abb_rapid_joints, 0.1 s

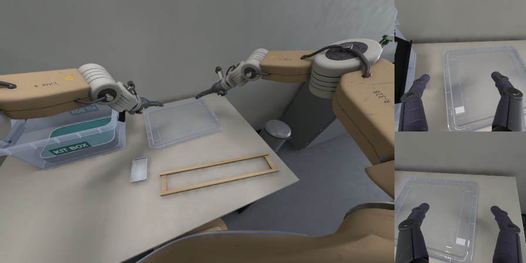R joints 102 27 -120 62 -29 6 -145, 680 -240 926, 63 28 -73, 24 -96 -15, 124, tips 0 -70 146, 0 70 147. L joints 102 4 -115 65 -45 -15 -116, 646 81 926, 67 -14 -73, -3 -99 16, 124, tips 0 70 146, 0 -70 147. Torso joints 453. Base. Head -15 48. Camera 104 -21 1321, 64 -17 -75, -26 -97 0
T_ROB_R: MoveAbsJ [101.8,26.7,-119.7,61.8,-28.9,5.9,-145.0], vmax, fine, tool0;
T_ROB_R: g_MoveTo 123.7;
T_ROB_R: Set_thumb [0.0,-70.3,146.0];
T_ROB_R: Set_index [0.0,70.0,146.5];
T_ROB_L: MoveAbsJ [102.2,4.3,-114.6,65.0,-45.0,-15.3,-115.9], vmax, fine, tool0;
T_ROB_L: g_MoveTo 123.7;
T_ROB_L: Set_thumb [0.0,70.4,145.7];
T_ROB_L: Set_index [0.0,-69.9,146.8];
Set_torso [453.3];
Set_base [0.0,0.0,0.0];
Set_head [-14.9,47.9];

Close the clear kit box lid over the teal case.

T_ROB_R: MoveAbsJ [96.2,26.0,-120.2,59.2,-24.2,4.4,-146.5], vmax, fine, tool0;
T_ROB_R: g_MoveTo 123.8;
T_ROB_R: Set_thumb [0.0,-70.4,146.0];
T_ROB_R: Set_index [0.0,69.9,146.3];
T_ROB_L: MoveAbsJ [97.2,3.6,-116.9,63.2,-40.3,-17.9,-117.3], vmax, fine, tool0;
T_ROB_L: g_MoveTo 123.9;
T_ROB_L: Set_thumb [0.0,70.3,145.8];
T_ROB_L: Set_index [0.0,-69.9,146.4];
Set_base [-0.1,-0.2,0.0];
